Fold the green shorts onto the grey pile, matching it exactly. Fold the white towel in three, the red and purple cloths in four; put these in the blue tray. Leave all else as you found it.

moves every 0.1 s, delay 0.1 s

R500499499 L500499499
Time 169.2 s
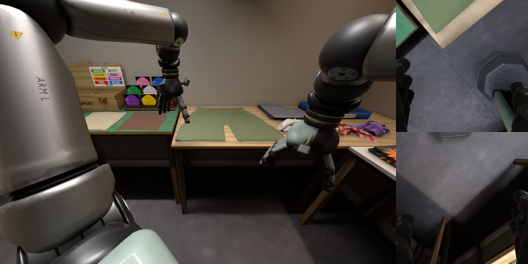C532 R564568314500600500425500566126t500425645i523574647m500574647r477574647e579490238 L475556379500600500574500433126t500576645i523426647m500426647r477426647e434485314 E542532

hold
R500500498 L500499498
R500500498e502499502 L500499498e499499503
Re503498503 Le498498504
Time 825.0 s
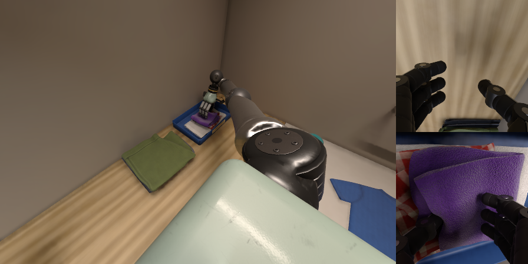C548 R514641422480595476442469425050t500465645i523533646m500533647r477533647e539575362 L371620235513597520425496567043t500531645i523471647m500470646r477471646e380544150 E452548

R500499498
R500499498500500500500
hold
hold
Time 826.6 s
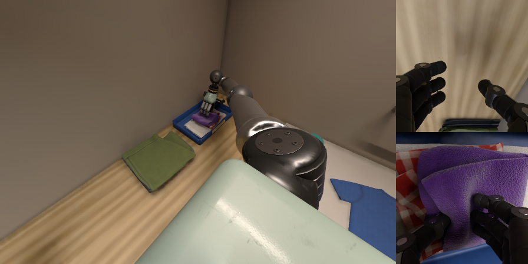C548 R516642423482596479442473424023t500477645i523521646m500518647r477519647e541572362 L371620235513597520425496567043t500531645i523471647m500470646r477471646e380544150 E452548

R502499500501500499500t500506500i500496500m500495500r500495500
R502499500t500506500i500496500m500494500r500495500
R502500500501500500500t500506499i500496500m500493499r500494499
R502500500502500500500t500507499i500495500m500492499r500494499e500500500
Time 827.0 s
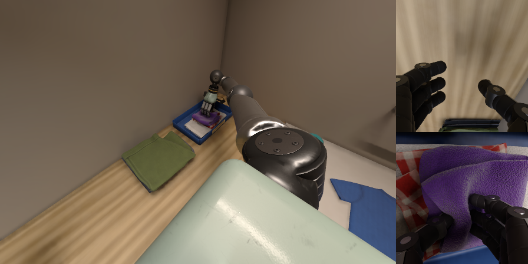C548 R516642424483597480441474423017t500481646i523517646m500515648r477515647e541572362 L371620235513597520425496567043t500531645i523471647m500470646r477471646e380544150 E452548

R502499500t500502499i500495500m500497499r500494500e501498500
R502499500501501499500i500495500r500494500e499500500
R501500500i500494500r500494500e498499501
Ri500494500r500492499e499500500
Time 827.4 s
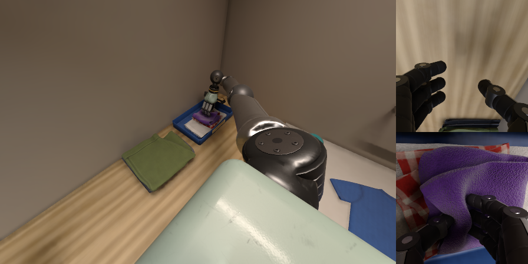C548 R517642425484597482441476423017t500480646i523514647m500515648r477511648e541572363 L371620235513597520425496567043t500531645i523471647m500470646r477471646e380544150 E452548

R501499499i500493499m500497499r500492499
Ri500493499r500491499 L501499499
Rt500503499i500492499r500491498
Rr500496498
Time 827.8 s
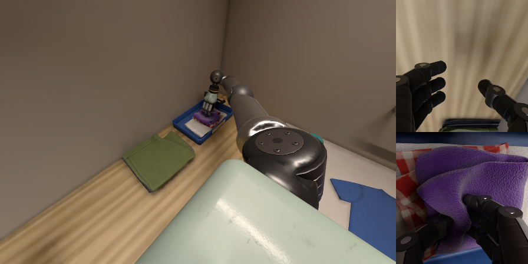C548 R517642425484597482441476423017t500479646i523510648m500514648r477507649e541571363 L372620235513597520425496567043t500531645i523471647m500470646r477471646e380544150 E452548

Rt500503499i500492499
Rt500504499i500496499m500497499r500495498
Rt500514495i500492496m500492497r500489496
Rt500524490i500487493m500487495r500484493
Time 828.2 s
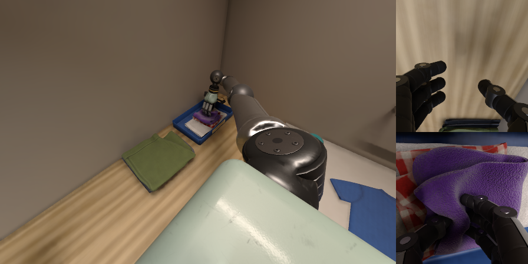C548 R517642425484597482441476423016t500479646i523507648m500513647r477506648e541571363 L372620235513597520425496567043t500531645i523471647m500470646r477471646e380544150 E452548

Rt500530485i500484491m500484493r500481491
hold
hold
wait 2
R499495499500499500500e500488503
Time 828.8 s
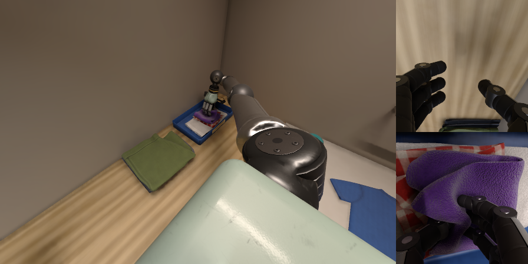C548 R517642425484597482441476423010t500483644i523503646m500512647r477504647e541571363 L372620235513597520425496567043t500531645i523471647m500470646r477471646e380544150 E452548

R500493498e501478505
R502492497499501500500e503481503
R501492497499501501500
R499491498
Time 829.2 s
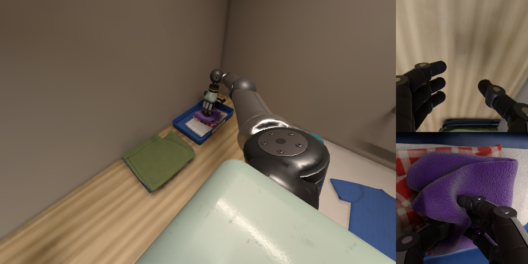C548 R516640424483597481441475423010t500484644i523503646m500512647r477503647e542564364 L372620235513597520425496567043t500531645i523471647m500470646r477471646e380544150 E452548

R498491499499500500500
R499491498499500500500
R499492498
R500494498500500501500
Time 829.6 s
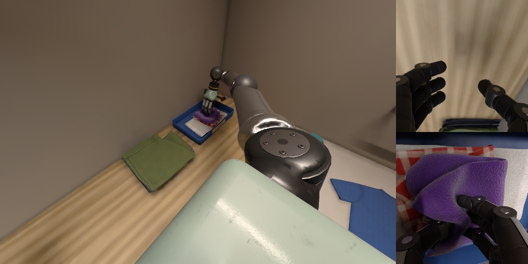C548 R516636424483596480441474424010t500484644i523503646m500512647r477503647e543562364 L372620235513597520425496567043t500531645i523471647m500470646r477471646e380544150 E452548

hold
hold
hold
hold
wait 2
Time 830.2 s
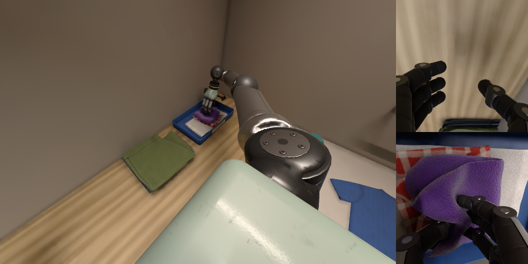C548 R516636424482596480441473424011t500484644i523503646m500512647r477503647e543563364 L372620235513597520425496567043t500531645i523471647m500470646r477471646e380544150 E452548

Rt500523489i500490495m500487495r500486493
Rt500514494i500498498m500493497r500496496
Rt500504499i500508500m500500499r500508499
Rt500500501i500511501m500503500r500511500
Ri500511501r500511500
Ri500508501r500508500
Ri500504500m500499499r500504500
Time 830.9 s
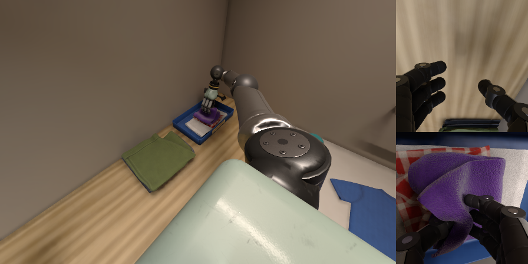C548 R516636424482596480441473424017t500482645i523515647m500517647r477515647e543563364 L372620235513597520425496567043t500531645i523471647m500470646r477471646e380544150 E452548

Ri500500499m500498499r500500499
Ri500498500r500498500
Rm500497499
hold
Rt500502499
Rm500497499
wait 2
Rt500504500i500496500m500495500r500496500
Rt500506500i500494500r500495500
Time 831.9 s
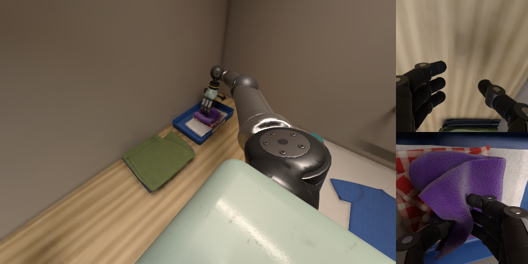C548 R516636424482596480441473424015t500483645i523515647m500516647r477515647e543563364 L372620235513597520425496567043t500531645i523471647m500470646r477471646e380544150 E452548

Rm500494500r500495500
Rt500502499i500494499m500493499r500494499
Ri500493500m500492499r500494500
Ri500493499m500496498r500494499
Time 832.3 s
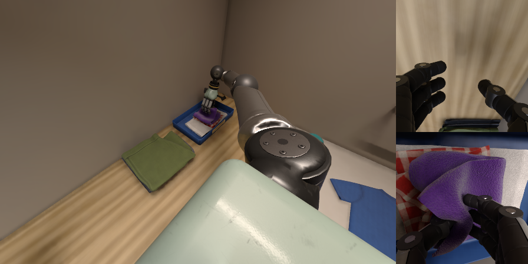C548 R516636424482596480441473424014t500482646i523509647m500514648r477510647e543563364 L372620235513597520425496567043t500531645i523471647m500470646r477471646e380544150 E452548

Ri500493499r500494499
Ri500493499r500493500
Ri500494499m500498499r500494500
Rt500503499r500493499
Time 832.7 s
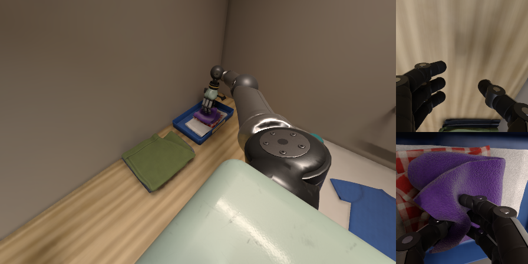C548 R516636424482596480441473424015t500481646i523504648m500513647r477506648e543563364 L372620235513597520425496567043t500531645i523471647m500470646r477471646e380544150 E452548

Rt500514495i500493497m500493498r500494497
Rt500524489i500488494m500487495r500489493
Rt500531484i500485491m500483493r500485491
hold
Ri500487493r500487493
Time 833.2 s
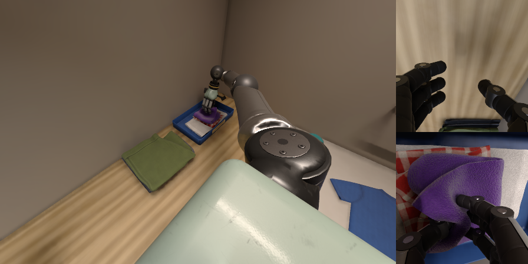C548 R516636424482596480441473424011t500484645i523501646m500512647r477503646e543563364 L372620235513597520425496567043t500531645i523471647m500470646r477471646e380544150 E452548

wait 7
R500496499 L500497499
R500490499e498496499 L500490499e499490502
R500482498e498487499 L500483499e499481502
R500479498e498482500 L501480499e499477502
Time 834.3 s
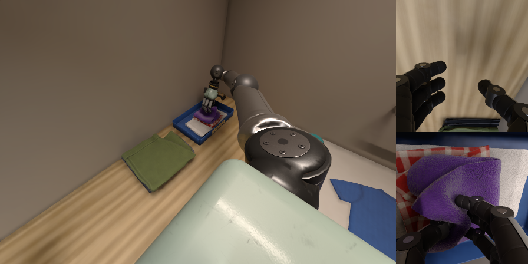C548 R516635424482596480441473424011t500484645i523500646m500512647r477503646e543562364 L371619235513597520425496567043t500531645i523471647m500470646r477471646e380543150 E452548

R501482498e498484500 L501483498e499482502
R501489499 L500489499e499489503
Le499495503
hold
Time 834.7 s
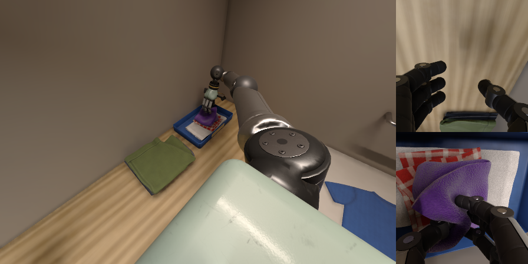C548 R516636424482596480441473424011t500484645i523500646m500512647r477503646e543564364 L371620235513597520425496567043t500531645i523471647m500470646r477471646e380544150 E452548

hold
R500498498
hold
R501496498 L501497498
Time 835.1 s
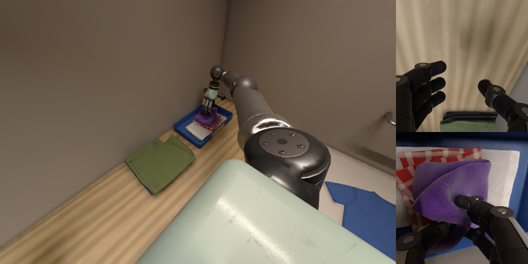C548 R516636424482596480441473424011t500484645i523500646m500512647r477503646e543564364 L371620235513597520425496567043t500531645i523471647m500470646r477471646e380544150 E452548

R501489499e498491500 L501490499e499492502
R500481499e498482500 L500482499e499482503
R500474498e498477500 L500475499e499476503
R500472498e499476500 L501473498e499476502
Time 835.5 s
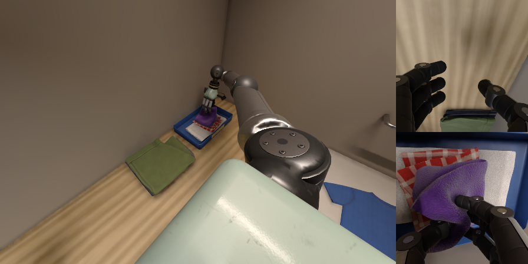C548 R516636424482596480441473424011t500484645i523500646m500512647r477503646e543562364 L371619235513597520425496567043t500531645i523471647m500470646r477471646e380543150 E452548

R500471498e499475500 L501473499e499476502
R501476498e498478500 L500477499e499477503
R501482499e498483500 L500482499e499478503
R500491499e497491499 L500491499e499487503
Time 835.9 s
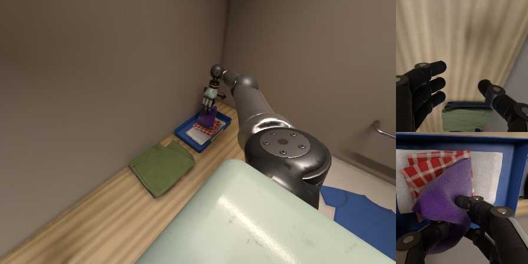C548 R516635424482596480441473424011t500484645i523500646m500512647r477503646e543562364 L372619235513597520425496567043t500531645i523471647m500470646r477471646e380543150 E452548

R500497498e498497500
Re499501500
hold
hold
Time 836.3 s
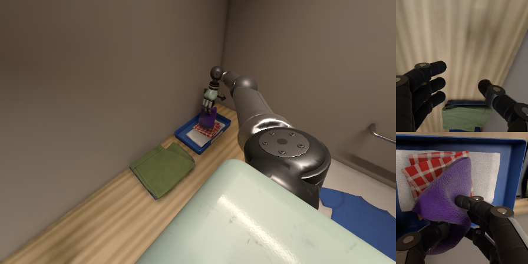C548 R516636424482596480441473424011t500484645i523500646m500512647r477503646e543564364 L371620235513597520425496567043t500531645i523471647m500470646r477471646e380544150 E452548

hold
hold
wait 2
R500495499e498498500 L501496499e499495502
R500488498e498491500 L501489499e499488502
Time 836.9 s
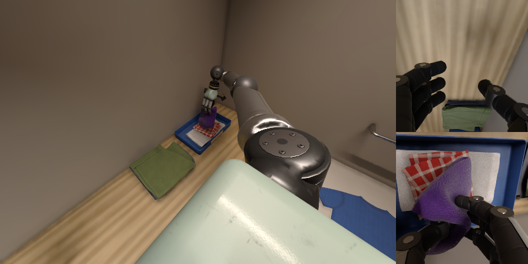C548 R516636424482596480441473424011t500484645i523500646m500512647r477503646e543564364 L372620235513597520425496567043t500531645i523471647m500470646r477471646e380544150 E452548

R500480498e498483500 L501481499e499481503
R501475498e499477500 L501476498e499477503
R501471498e499474501 L500472498e499475502
R501471498e499475501 L500472499e499475502
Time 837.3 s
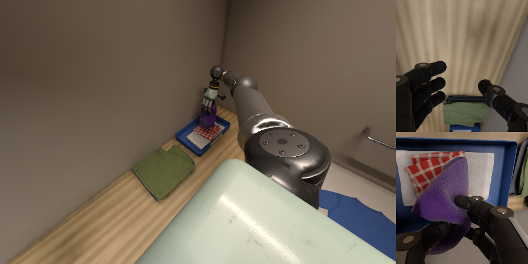C548 R516635424482596480441473424011t500484645i523500646m500512647r477503646e543563364 L372619235513597520425496567043t500531645i523471647m500470646r477471646e380544150 E452548

R500474498e498477500 L500475499e499477503
R500477498e498479500 L500478499e499478503
R500478499e498480500 L500479499e499477502
R500483499e497484500 L501484499e499479502
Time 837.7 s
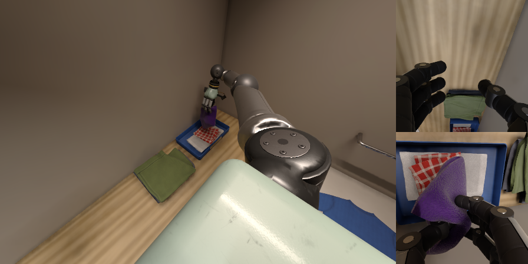C548 R516635424482596480441473424011t500484645i523500646m500512647r477503646e543563364 L372619235513597520425496567043t500531645i523471647m500470646r477471646e380544150 E452548

R500491498 L501492499
hold
L500499498
hold
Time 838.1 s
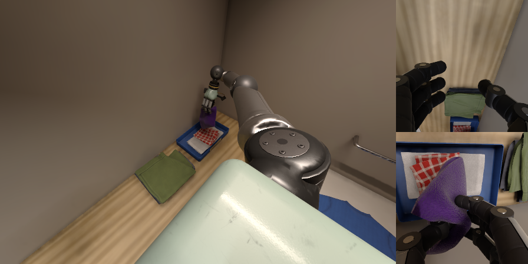C548 R516636424482596480441473424011t500484645i523500646m500512647r477503646e543563364 L372619235513597520425496567043t500531645i523471647m500470646r477471646e380544150 E452548

hold
hold
R501498498
hold
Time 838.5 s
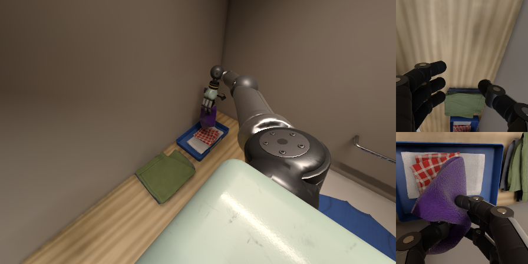C548 R516635424482596480441473424011t500484645i523500646m500512647r477503646e543563364 L372619235513597520425496567043t500531645i523471647m500470646r477471646e380544150 E452548

hold
hold
hold
hold
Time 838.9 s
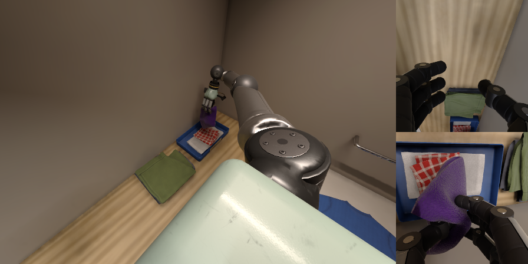C548 R516635424482596480441473424011t500484645i523500646m500512647r477503646e543563364 L372619235513597520425496567043t500531645i523471647m500470646r477471646e380544150 E452548

hold
hold
hold
hold
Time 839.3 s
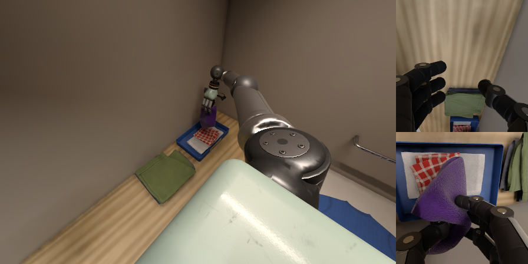C548 R516635424482596480441473424011t500484645i523500646m500512647r477503646e543563364 L372619235513597520425496567043t500531645i523471647m500470646r477471646e380544150 E452548

R500495498e498497500 L500496499e498495503
R500487498e498490500 L500489499e498488503
R501480498e498483500 L501481499e499481503
R501478498e498480500 L501479498e499478502
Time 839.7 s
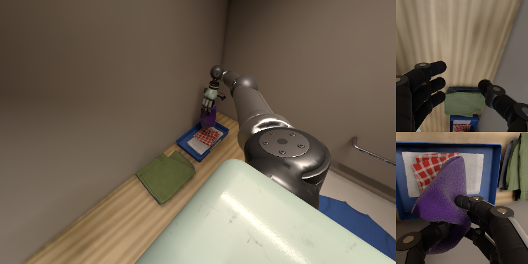C548 R516636424482596480441473424011t500484645i523500646m500512647r477503646e543564364 L372620235513597520425496567043t500531645i523471647m500470646r477471646e380544150 E452548

R501480498e498482500 L501481498e499480502
R500486498 L501487498e499488502
hold
L500499499
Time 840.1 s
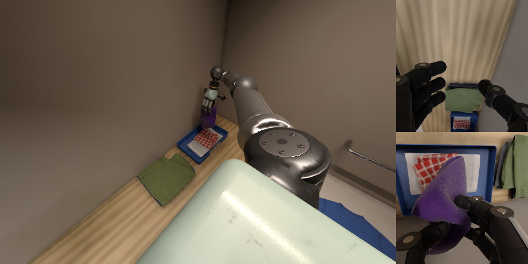C548 R516636424482596480441473424011t500484645i523500646m500512647r477503646e543564364 L372620235513597520425496567043t500531645i523471647m500470646r477471646e380545150 E452548

hold
hold
hold
hold
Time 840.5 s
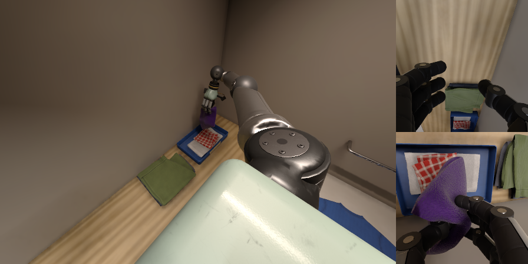C548 R516636424482596480441473424011t500484645i523500646m500512647r477503646e543564364 L372620235513597520425496567043t500531645i523471647m500470646r477471646e380544150 E452548

R501499498
B496506500
B489516500
B480527499
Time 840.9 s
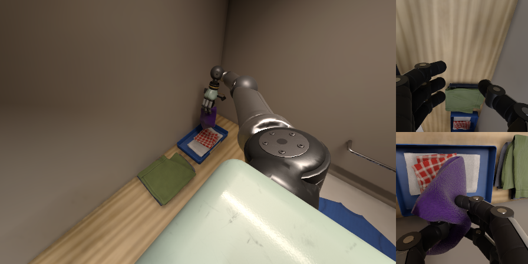C548 R516637423482596479441472424011t500484645i523500646m500512647r477503646e543564361 L372620234513597520426497567043t500531645i523471647m500470646r477471646e380544147 E452548

B473537499
B469544500
B466549500
B464550499
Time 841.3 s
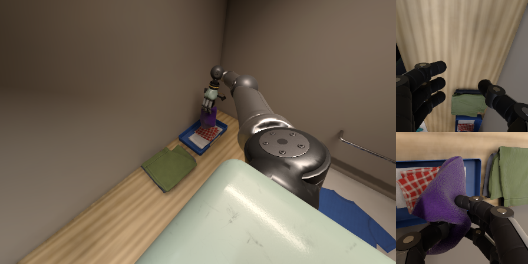C548 R516636424482596480441473424010t500484645i523500646m500512647r477503646e543564364 L371620234513597521425496566043t500531645i523471647m500470646r477471646e380545149 E452548

B465548499
B469543499
B474537499
B481528499
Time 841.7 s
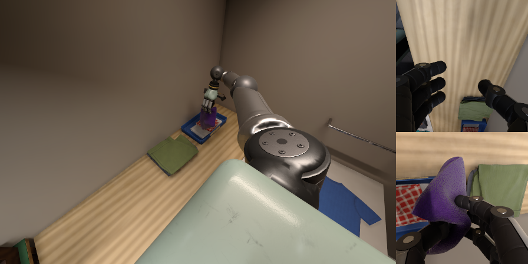C548 R516636424482596480441473423010t500484645i523500646m500512647r477502646e543564365 L371620236513597521425496567043t500531645i523471647m500470646r477471646e380544151 E452548

B488517500
hold
hold
hold
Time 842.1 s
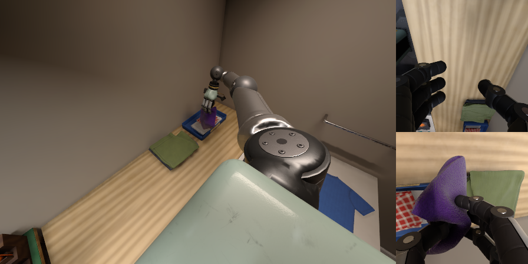C548 R516636425482596480441473424010t500484645i523500646m500512647r477502646e543564365 L371620236514597521425496567043t500531645i523471647m500470646r477471646e380544152 E452548

hold
hold
hold
hold
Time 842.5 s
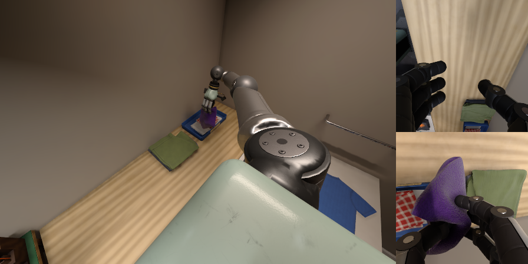C548 R516636424482596480441473424010t500484645i523500646m500512647r477502646e543564363 L372620235513597520425496567043t500531645i523471647m500470646r477471646e380544149 E452548

hold
hold
hold
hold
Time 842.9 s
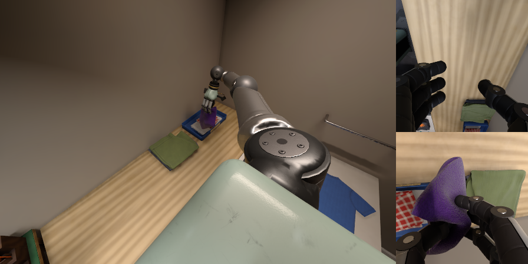C548 R516636424482596480441473424010t500484645i523500646m500512647r477502646e543564363 L372620235513597520425496567043t500531645i523471647m500470646r477471646e380544150 E452548

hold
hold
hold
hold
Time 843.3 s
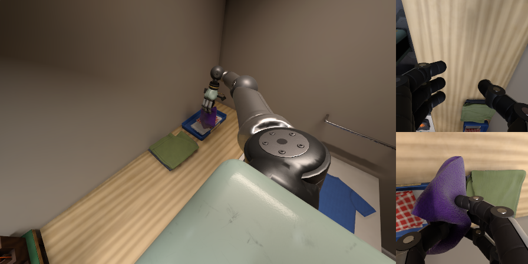C548 R516636424482596480441473424010t500484645i523500646m500512647r477502646e543564364 L372620235513597520425496567043t500531645i523471647m500470646r477471646e380544150 E452548

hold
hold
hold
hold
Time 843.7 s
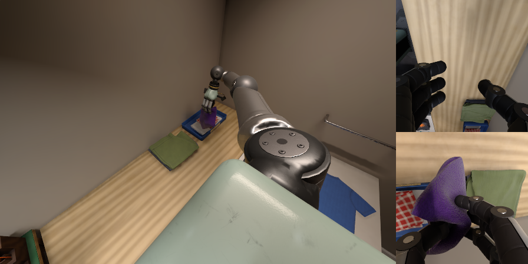C548 R516636424482596480441473424010t500484645i523500646m500512647r477502646e543564364 L372620235513597520425496567043t500531645i523471647m500470646r477471646e380544150 E452548

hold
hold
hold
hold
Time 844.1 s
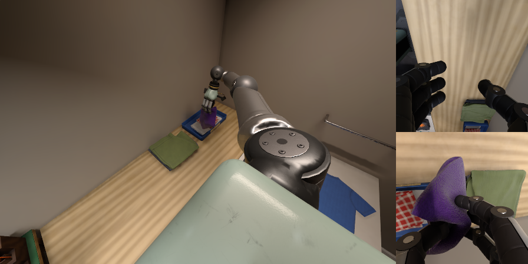C548 R516636424482596480441473424010t500484645i523500646m500512647r477502646e543564364 L372620235513597520425496567043t500531645i523471647m500470646r477471646e380544150 E452548

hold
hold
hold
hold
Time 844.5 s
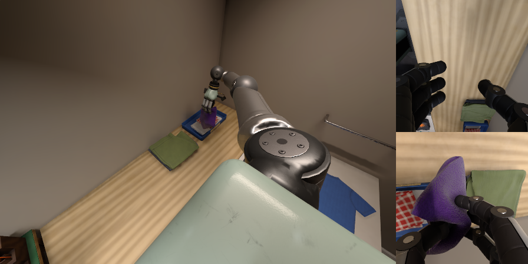C548 R516636424482596480441473424010t500484645i523500646m500512647r477502646e543564364 L372620235513597520425496567043t500531645i523471647m500470646r477471646e380544150 E452548

R498499507504501501500e497493501
R496499515508501502500e495487502
R497498516510501503500e493487502
R498498512508501503500e493492500
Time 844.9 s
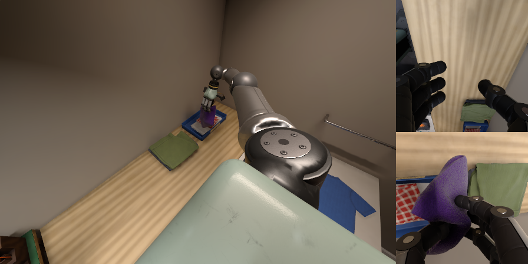C548 R514636429479597489441478422010t500484645i523500645m500512647r477502646e541560364 L372620235513597520425496567043t500531645i523471647m500470646r477471646e380544150 E452548

R498499509506501502500e495495502
R498500508505501501500e493495501
R498499508505500501500e491492501
R498498508506501502500e487491502
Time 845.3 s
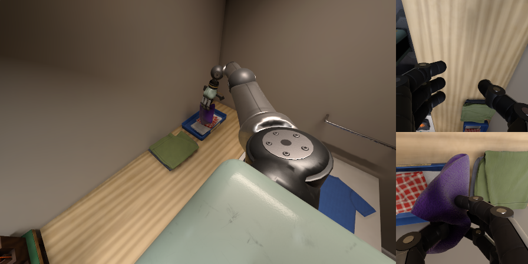C548 R513637434477597496441483421010t500484645i523500645m500512647r477502646e538557365 L372620235513597520425496567043t500531645i523471647m500470646r477471646e380544150 E452548

R498498508506501502500e486493500
R500497509506501501500e486495500 Le498500502
R502494516508502501500e503506499
R499497511507501502500e521520498
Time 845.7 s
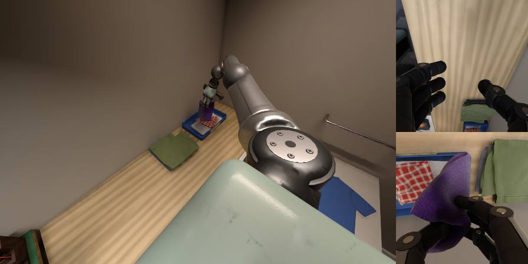C548 R513635440475597505440489421010t500484645i523500645m500512647r477502646e536556365 L372620235513597520425496567043t500531645i523471647m500470646r477471646e380544150 E452548

R497503503505500502500e526518498
R496504502505500502500
R495502504505500502500
R496500509506500502500
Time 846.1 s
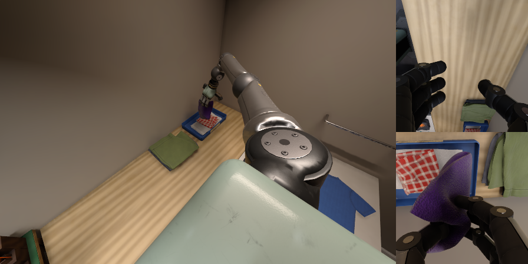C548 R510637443473595512440493420010t500484645i523500645m500512647r477502646e546562363 L372620235513597520425496567043t500531645i523471647m500470646r477471646e380544150 E452548

R494499519511501503500
R493500520514502504500
R495500500509501503500e536510491
R498499477
